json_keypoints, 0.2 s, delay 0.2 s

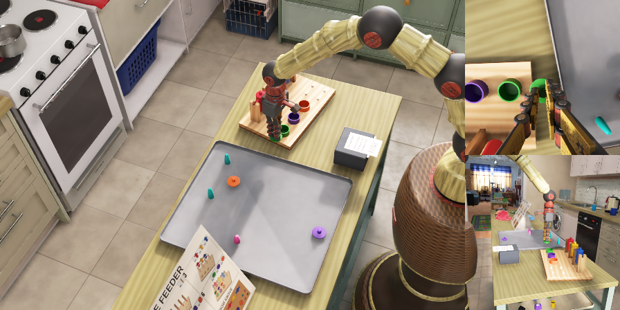R 587 -284 100, 0 1 -100, 52 85 1, 11. Base. Camera 557 1012 1580, 9 -63 -77, -100 -6 -7
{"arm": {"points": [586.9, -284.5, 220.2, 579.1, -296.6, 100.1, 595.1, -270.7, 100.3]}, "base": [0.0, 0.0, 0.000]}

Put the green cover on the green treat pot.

{"arm": {"points": [561.5, -347.3, 214.2, 554.2, -359.0, 94.2, 568.6, -335.6, 94.2]}, "base": [-0.1, -0.2, 0.000]}
